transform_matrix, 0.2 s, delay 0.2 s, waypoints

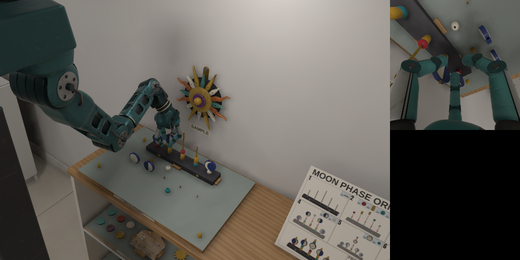R 572 21 142, 5 5 -100, -34 94 3, 30, tips 0 -23 153, 20 12 153, -20 11 152. Base. Camera -302 -552 952, 72 37 -58, 50 -86 8
matrix: -0.938 -0.343 0.046 0.572 -0.341 0.939 0.047 0.021 -0.059 0.028 -0.998 0.142; gripper: 0.030; thumb: 0.000 -0.023 0.153; index: 0.020 0.012 0.153; middle: -0.020 0.011 0.152
base: 0.000 0.000 0.000

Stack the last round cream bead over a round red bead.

matrix: -0.954 -0.288 0.079 0.546 -0.280 0.955 0.096 -0.011 -0.104 0.070 -0.992 0.079; index: 0.020 0.011 0.153
